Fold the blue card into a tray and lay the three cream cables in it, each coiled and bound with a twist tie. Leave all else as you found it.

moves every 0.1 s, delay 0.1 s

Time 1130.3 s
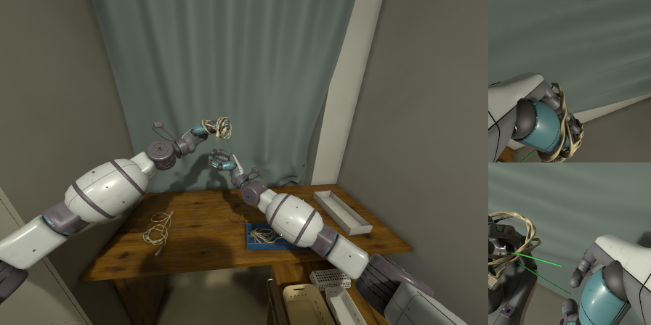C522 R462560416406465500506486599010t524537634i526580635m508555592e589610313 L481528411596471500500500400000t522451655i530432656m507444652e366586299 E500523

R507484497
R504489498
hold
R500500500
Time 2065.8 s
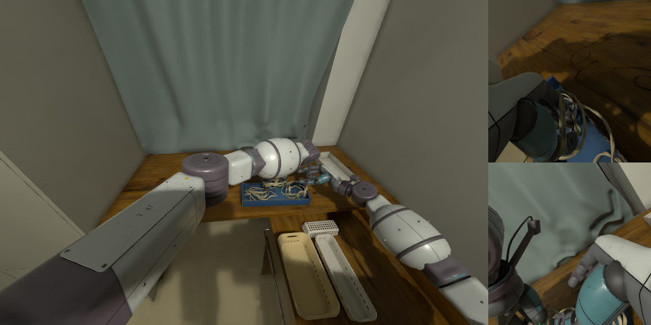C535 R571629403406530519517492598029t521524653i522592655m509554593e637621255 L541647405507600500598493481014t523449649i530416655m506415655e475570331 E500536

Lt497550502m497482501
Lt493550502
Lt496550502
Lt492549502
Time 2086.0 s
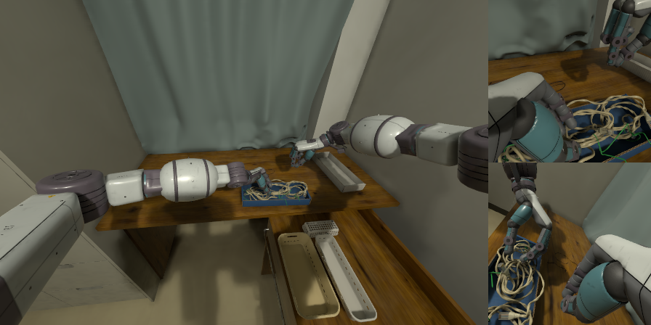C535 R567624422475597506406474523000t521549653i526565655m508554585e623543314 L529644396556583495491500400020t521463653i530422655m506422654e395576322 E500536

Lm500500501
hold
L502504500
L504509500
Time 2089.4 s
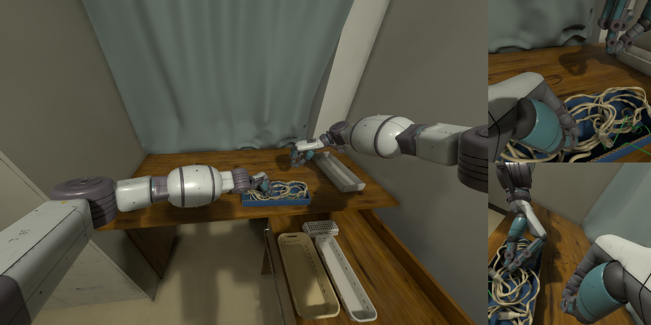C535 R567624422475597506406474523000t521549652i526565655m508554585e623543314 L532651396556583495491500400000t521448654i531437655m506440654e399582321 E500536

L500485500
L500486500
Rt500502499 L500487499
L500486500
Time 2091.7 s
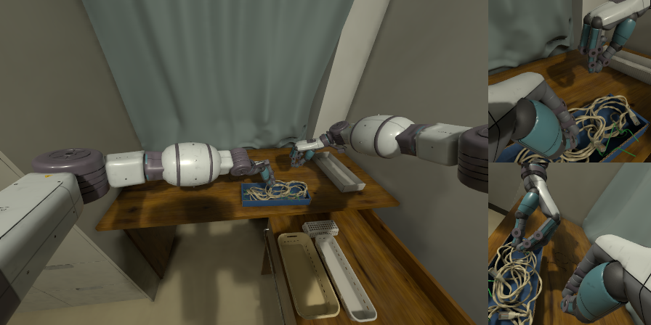C535 R567624422475597506406474523000t521549653i526565655m508554585e623543314 L532635395546588488475500403000t520449653i530435655m506436655e398563326 E500536

hold
hold
Lt500504501i500492502m500501499
Rt500502499 Lt499525504i500475505m501513481
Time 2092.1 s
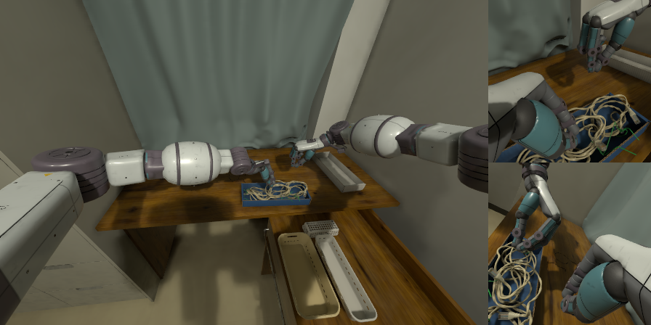C535 R567624422475597506406474523000t521549653i526565655m508554585e623543314 L531635395545588488474500403000t520449653i530434655m506436655e398563326 E500536

Lt498539504i498454503m502516458
Lt502549500i496448497m502508447
Lt502540497i494465495m501497459
Lt502530495i494478494m501494480
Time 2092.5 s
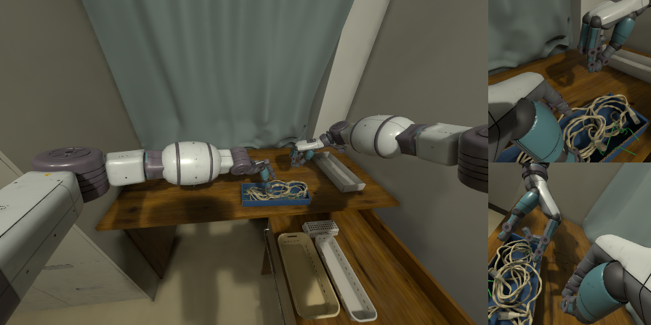C535 R567624422475597506406474523000t521549653i526565655m508554585e623543314 L531635395545588488474500403053t520491656i528384657m508451606e398563326 E500536

Lt500516497i495491497
Lm500499498
Lm500499499
Lt500495501i500502500
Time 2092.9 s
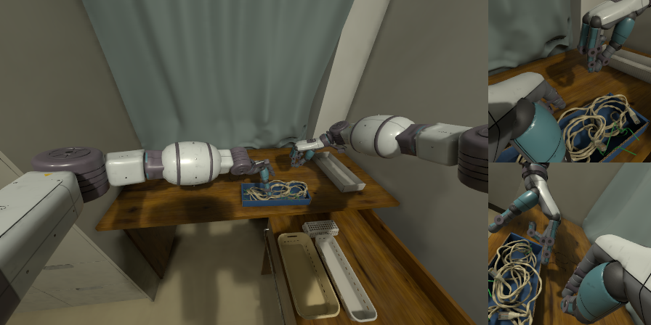C535 R567624422475597506406474523000t521549653i526565655m508554585e623543314 L531635395545588488474500403084t521512652i522370653m508446594e398563326 E500536

L500501500t500491502i500505502
L501503500t500488502i500508502
L501504499t500488500i500509501
L501504499t500489500i500511501e501499500
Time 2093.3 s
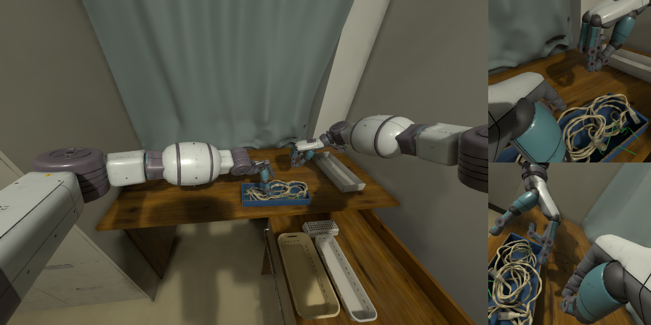C535 R567624422475597506406474523000t521549653i526565655m508554585e623543314 L532635395545588488474500403071t521503654i522377655m508446593e398563326 E500536

L500503500t500491500i500510500
L501503500t500491500i500510500
L501504500t500490500i500511500
L501504500t500489500i500511500
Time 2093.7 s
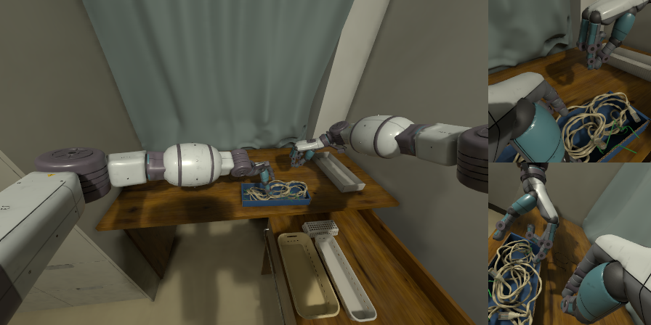C535 R567625422475597506406474523000t521549653i526565655m508554585e623543314 L532637395545588488474500403053t522491653i522390655m508446593e399563327 E500536

L500503500t500490500i500511500
L500504499t500491500i500511500
L501503500t500492500i500511500
L501503500t500491500i501511500
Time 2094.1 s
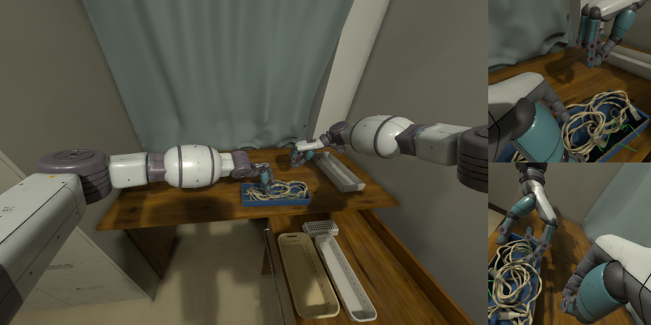C535 R567624422475597506406474523000t521549653i526565655m508554585e623543314 L532638395545588488474500403036t521480653i522402655m508446593e399564327 E500536

L501503500t500491500i501511500
L500504500t500490500i501511500
L501504500t500490500i501511500
L501503500t500490500i500506500
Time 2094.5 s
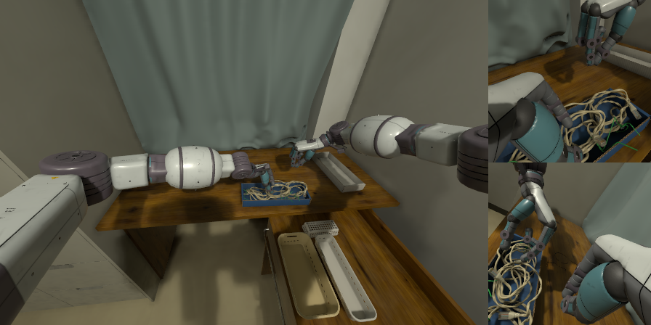C535 R567624422475597506406474523000t521549653i526565655m508554585e623543314 L532640395545588488474500403017t521469654i523417655m508446593e400565327 E500536

L501503500t500496500i500505500
L500503500i500501500
L501504499t500496499i501506499m500500499
L501503499t500498500i500501500m500500499
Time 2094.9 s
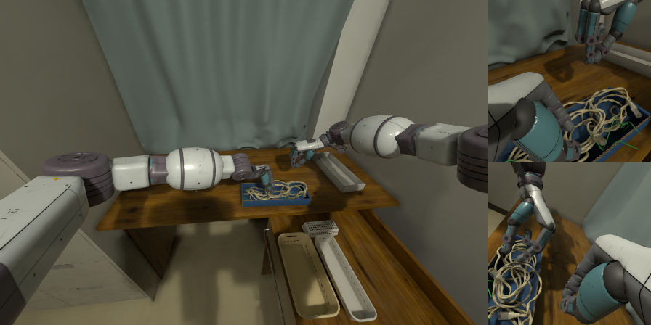C535 R567624422475597506406474523000t521549653i526565655m508554585e623543314 L533641395545588488474500403008t521462654i523423655m508446593e400566327 E500536

L501503500m500500499
L500504500m500500501
L500504500m500500501
L500504499i500499500
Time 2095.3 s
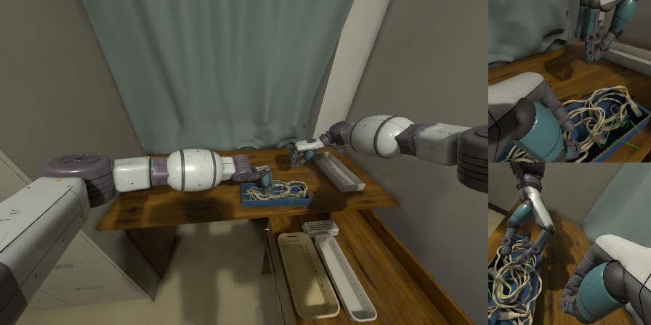C535 R567624422475597506406474523000t521549653i526565655m508554585e623543314 L533643395545588488474500403005t521460654i524424655m508446593e400567326 E500536

L501503500
L501504500
L501503500
L500503499
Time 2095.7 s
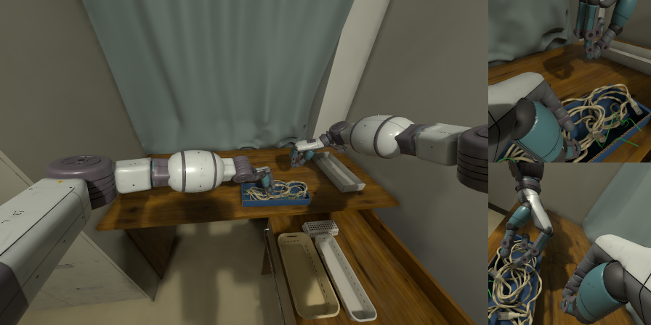C535 R567624422475597506406474523000t521549653i526565655m508554585e623543314 L533644395545588488474500403005t521461654i524424655m508446593e401569326 E500536

L500503500
L500504500
L501504500
L501504500
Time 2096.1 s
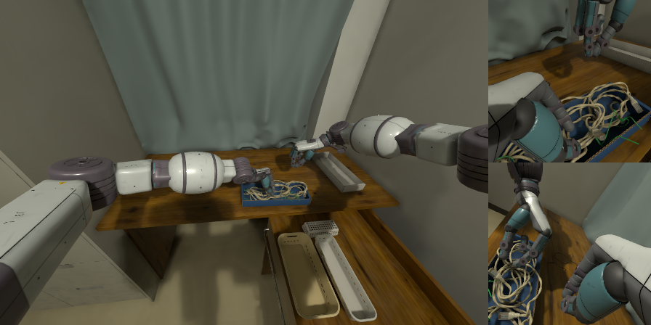C535 R567624422475597506406474523000t521549653i526565655m508554585e623543314 L533646394545588488474500403005t521461654i524424655m508446593e401570326 E500536

L501504500e502499501
L501504500
L501503500
L501504499
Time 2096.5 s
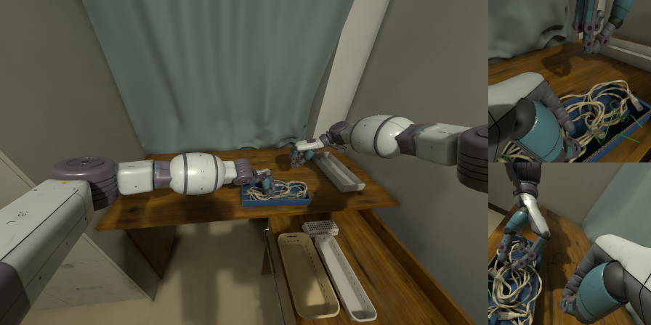C535 R567624422475597506406474523000t521549653i526565655m508554585e623543314 L534647394545588488474500403005t521461654i524424655m508446593e402570327 E500536

L502504499
L502504500
L502504500
L501504499
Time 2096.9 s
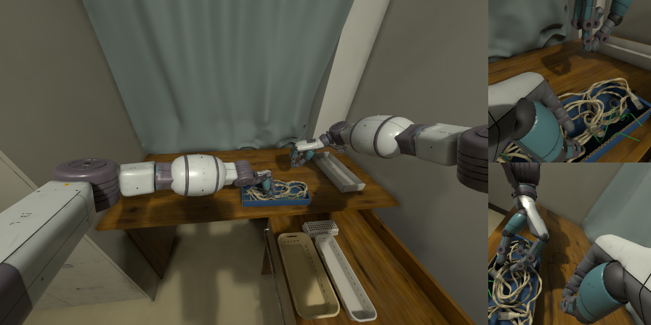C535 R567624422475597506406474523000t521549653i526565655m508554585e623543314 L534649394545588488474500403005t521461654i524424655m508446593e403571327 E500536

L501503499
hold
Ri500497499 Lt500500499
hold
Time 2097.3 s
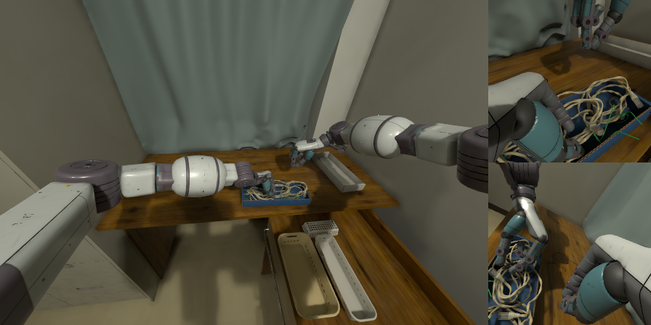C535 R567624422475597506406474523000t521549653i526565655m508554585e623543314 L535650394545588488474500403005t522460653i524424655m508446593e403572326 E500536

hold
L501503500
L502506500
L502508499
L502507499t499500501
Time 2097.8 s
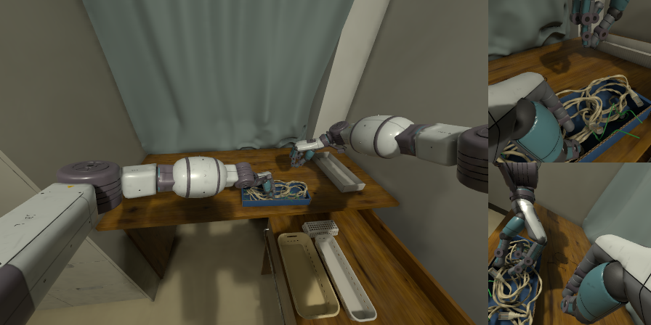C535 R567624422475597506406474523000t521548653i525565655m508554585e623543314 L535652394545588488474500403005t522460653i524424655m508446593e403573326 E500536

L501507500
L501508500
L501506500
hold
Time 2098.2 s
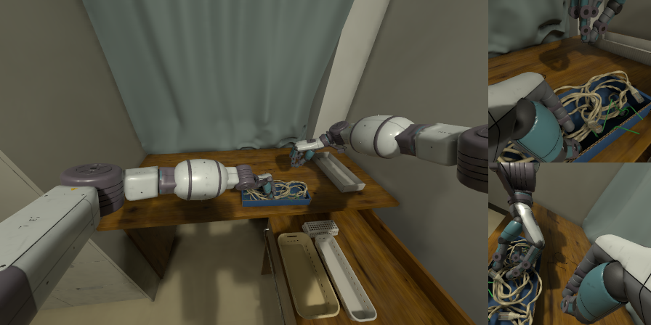C535 R567624422475597506406474523000t521548653i525565655m508554585e623543314 L536654394545588488474500403005t521460653i524424655m508446593e404575326 E500536

hold
hold
Lt500501500
Lt500497500i500502500
Lt500494500i500505500
